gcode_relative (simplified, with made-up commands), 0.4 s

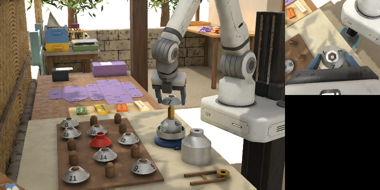R 389 -4 150, -38 -32 -87, -65 76 0, 76. Camera 1128 961 511, -52 -81 -27, -84 54 -1

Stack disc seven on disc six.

G91 G1 X-0.1 Y0.2 Z-9.3 A0.0 B0.0 C0.0 S65.9
